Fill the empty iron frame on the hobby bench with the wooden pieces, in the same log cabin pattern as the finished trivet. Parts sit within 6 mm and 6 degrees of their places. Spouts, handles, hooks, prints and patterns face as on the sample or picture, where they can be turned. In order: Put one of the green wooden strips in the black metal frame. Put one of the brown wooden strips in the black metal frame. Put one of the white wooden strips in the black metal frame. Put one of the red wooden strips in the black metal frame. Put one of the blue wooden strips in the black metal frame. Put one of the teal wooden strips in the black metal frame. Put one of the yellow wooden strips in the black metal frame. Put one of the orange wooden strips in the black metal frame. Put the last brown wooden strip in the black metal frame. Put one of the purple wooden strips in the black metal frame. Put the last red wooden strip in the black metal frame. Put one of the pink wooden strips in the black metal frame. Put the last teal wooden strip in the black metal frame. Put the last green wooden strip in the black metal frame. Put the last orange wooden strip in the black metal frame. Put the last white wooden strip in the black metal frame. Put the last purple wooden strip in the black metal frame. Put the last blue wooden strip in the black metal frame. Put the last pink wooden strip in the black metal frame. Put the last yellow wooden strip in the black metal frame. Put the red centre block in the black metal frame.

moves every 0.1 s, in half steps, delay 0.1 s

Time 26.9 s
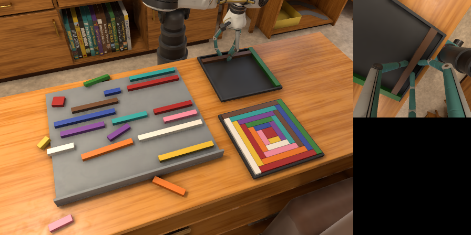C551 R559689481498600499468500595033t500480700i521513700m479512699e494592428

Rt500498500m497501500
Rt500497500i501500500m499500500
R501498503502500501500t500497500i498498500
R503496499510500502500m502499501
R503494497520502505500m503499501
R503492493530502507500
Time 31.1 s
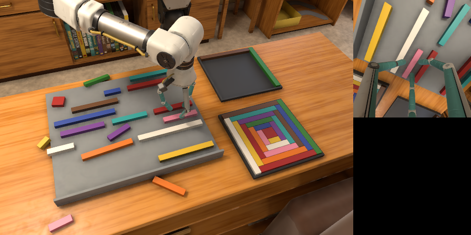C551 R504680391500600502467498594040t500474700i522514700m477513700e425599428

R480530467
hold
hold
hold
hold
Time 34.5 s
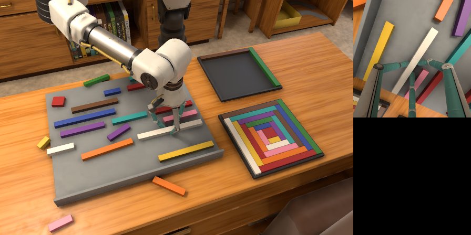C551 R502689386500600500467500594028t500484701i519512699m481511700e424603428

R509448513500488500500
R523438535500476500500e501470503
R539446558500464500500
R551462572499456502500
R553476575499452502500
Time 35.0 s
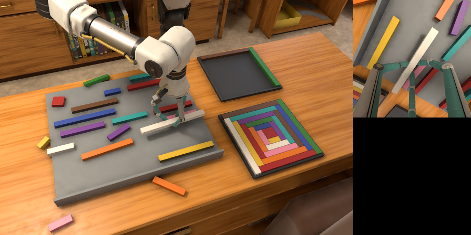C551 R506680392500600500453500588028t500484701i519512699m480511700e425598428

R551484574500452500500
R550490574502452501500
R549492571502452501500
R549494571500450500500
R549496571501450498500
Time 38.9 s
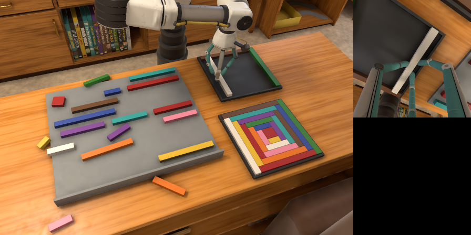C551 R546687450500600502405500469028t500483701i519512699m481511700e464601421

R500506504
R501508503
R502508501
hold
R502504501
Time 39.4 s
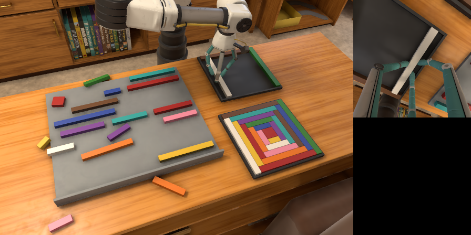C551 R546689450500600502405500469028t500483701i519512699m481511700e464602421

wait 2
Rt500505499i500499500m500500499
Rt500502500i500499500m500500499
Rt500499500i501500500m499500500
Rt500499500
Rt500498500i502500500m498500501
Rt500498500i503501500m498501500
Rt500497499i504501500m497501500
Ri502501500
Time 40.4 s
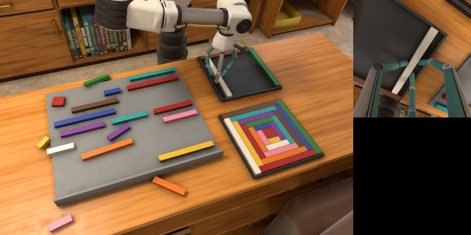C551 R546690450500600502405500469034t500480701i522513699m478513700e464602421

Rt500496499i500499500m501499500
Ri498499500m503498500
R501498503499500502500t500499500i497498500
R503494503496500509500
R506492505492500518500t500501500
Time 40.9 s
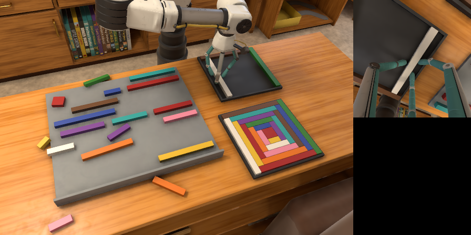C551 R546690450499600502405500469035t500476700i521512699m479512700e465602421

R510490507488500530500
R513488506485502537500
R513490506485502542500
R508490506484502539500
R497494503489500528500
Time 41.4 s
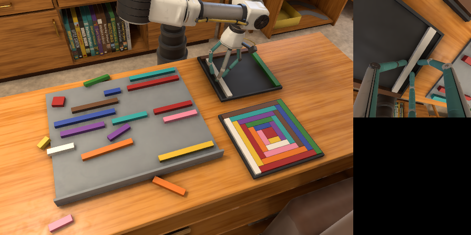C551 R547688450477597493408476470034t500477700i520512699m480512700e485597424

R484494497
R474496495
R474498495
R480498495
R486498498
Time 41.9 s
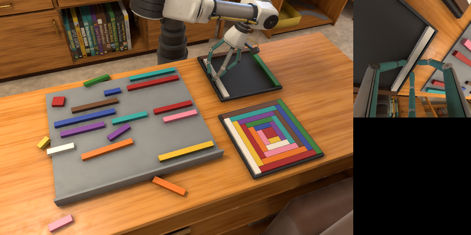C551 R543687449468594490410466471034t500477700i520512699m480512700e485596425

hold
R497498501
hold
Rt500502499
hold
hold
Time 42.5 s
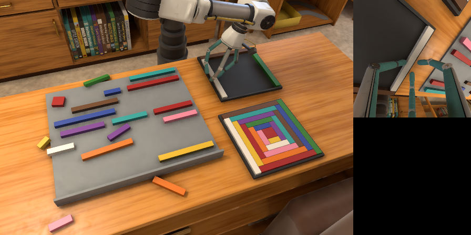C551 R541687448468594490410466471034t500476700i520512699m480512700e484596424

Rt500502500
R501498503t500498500i503501500m497502500
R505498504
R506490505500502500500t500498500i502501500
R503468503500508500500
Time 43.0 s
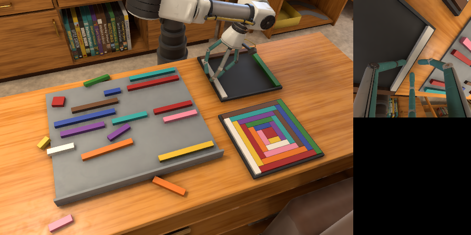C551 R541687448468594490410466471039t500474699i523513700m477513700e485596424

R489452499499516497500
R465452495501528494500
R444464492502538492500
R434476491502546490500
R432484490501548489500
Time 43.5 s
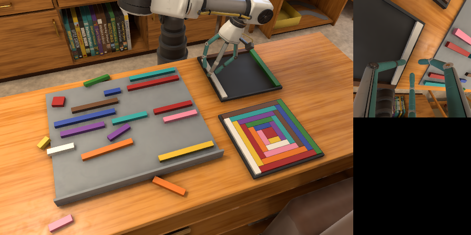C551 R536680448470595496406470487040t500474700i523513700m477514700e473593423

R434488491501548489500e394496495
R435492492498548490500
R436494490498548490500
R437496493498550490500
R439496494498550490500
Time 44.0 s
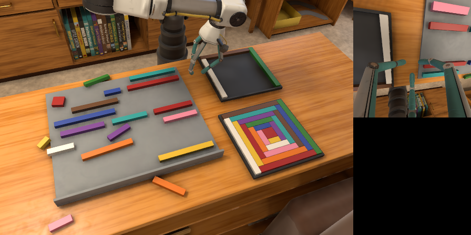C551 R522678446478598504405478521040t500474700i523513700m477514700e451593423

R439496494496548489500
R441496495495548491500
R439498494495548491500
R441498495494548493500
R439498494493548492500
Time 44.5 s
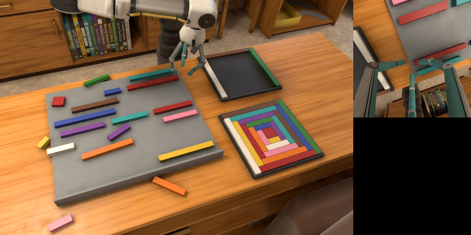C551 R510678444488599508417486554040t500474700i523513700m477514700e430594427

R438498496493548492500
R438500496493548492500e399506546
R436502495492548494500
R434504494492548494500
R432508495491548496500
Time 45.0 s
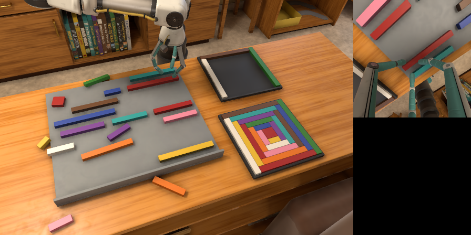C551 R497678443496600505440494580040t500474700i523513700m477514700e410596436

R434514496491546496500
R446526497493540497500
R461530499495530497500
R480524500
R493512501497508501500
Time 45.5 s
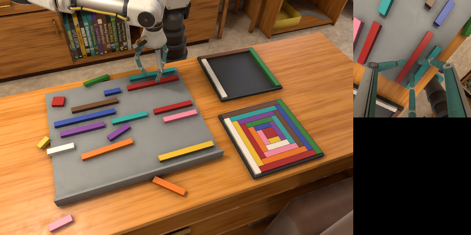C551 R485683441500600500465500594040t500474700i523513700m477514700e397600445

R499502502
hold
hold
R501512503
R501526503
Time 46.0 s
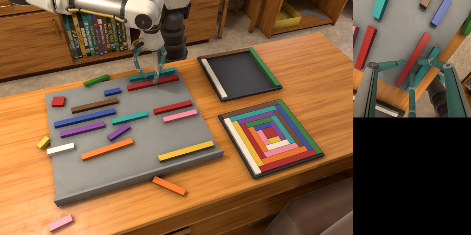C551 R485684441500600500467500594040t500474700i523513700m477514700e397600445

R501530503
R502522501
R501512503
hold
hold
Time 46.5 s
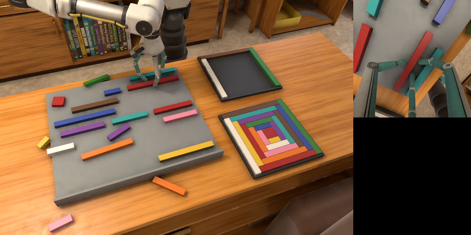C551 R485689441500600500467500594040t500474700i523513700m477514700e398602444

hold
Rt500503501i496498500m504498500
hold
Rt500504501
Rt500505500
Rt500506500
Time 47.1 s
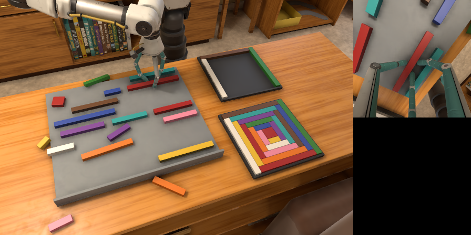C551 R485689441500600500467500594031t500479701i519511699m481512700e398602444

Rt500506499
Rt500506499
Rt500507499i501499500m500498499
Rt500507499m500497499
Rt500508498i501497499m500495498
Rt500509497i501495499m500494498
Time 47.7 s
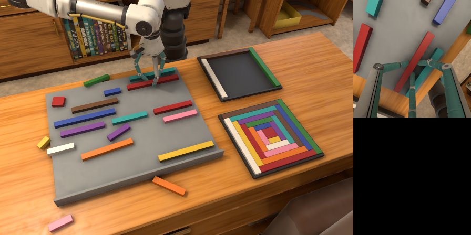C551 R485689441500600500467500594029t500484701i519513700m480513700e398602444

Ri501494499m501493499
Rt500509497i500493500m502492500
hold
R505484503
R512458503e502480501
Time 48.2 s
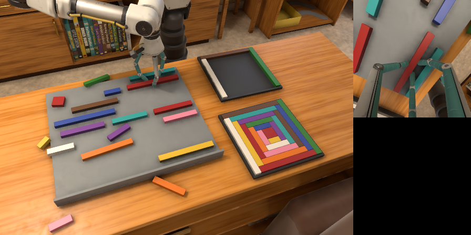C551 R485689441500600500467500594028t500484700i520512700m481512700e398602444

R537440502
R577438500501500498500
R613452499
R637468499e627470425
R645482501501502498500e640472430
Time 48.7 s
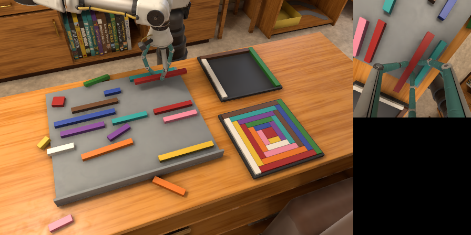C551 R500679440500600500467500594028t500484700i520511700m481512700e413595434

R646490504
R645494501
R645496501502502496500
R645498501
R645498501500502496500e633500480
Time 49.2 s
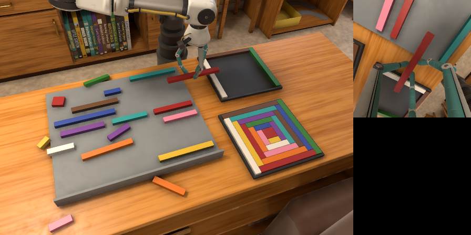C551 R528678440501600501468499595028t500484700i520511700m481512700e444592424

R644498503e631500488
R645500501e630500496
R645502501499502497500
R645504501500502496500
R629512502
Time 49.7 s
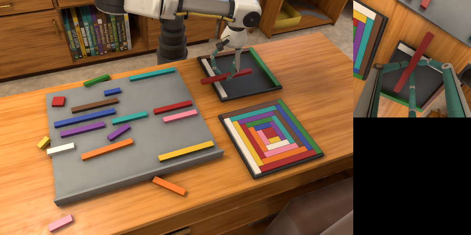C551 R561678440502600501470499595028t500483700i519511700m481512700e473593423

R598524501
R563528503
R530520501
hold
hold
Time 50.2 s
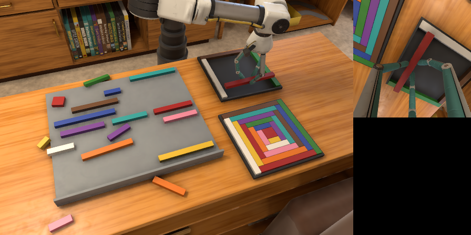C551 R575683440503600502470500595028t500483700i519511700m481512700e486596425

R501498503
hold
R501498503
R501506503
R500516504498502499500
R500520504
R498518504
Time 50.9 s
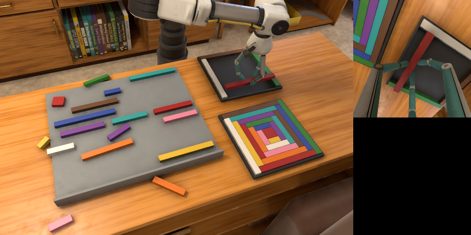C551 R575684440504600501470500595028t500484700i519511700m481512700e485597424

R496510500
R492504498
R494500499501500503500
R497502501500500504500
R501504503499500506500
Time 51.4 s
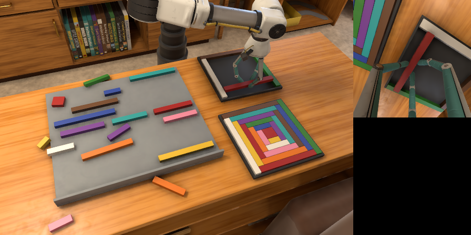C551 R574686439504600501471500596028t500483701i519511700m481512700e485598424

R503506503497500505500
R503510503
R503516503
R503514503
hold
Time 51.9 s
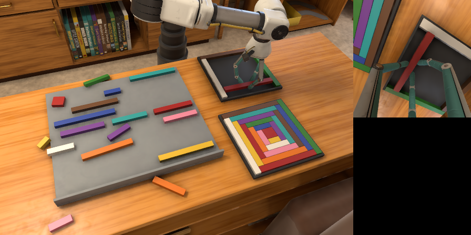C551 R574689440501600500470500596028t500483701i519511700m481512700e487599425

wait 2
Rt500505499i500499500m500500499
Rt500502500i500499500m500500499
Rt500499500i501500500m499500500
Rt500499500
Rt500498500i502500500m498500501
Rt500498500i503501500m497501500
Rt500497499i504502500m497501500
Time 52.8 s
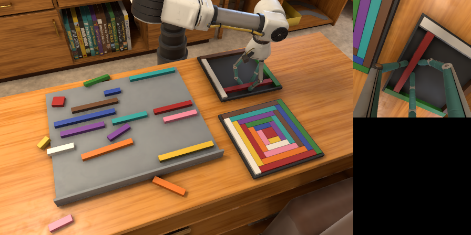C551 R574689440501600500471500596035t500480701i522513700m478513700e488599425

Rt500496499i502501500
Ri499499500m501499500
Ri497498500m503498500
R501498503497500501500i497498500
R500496504490500498500
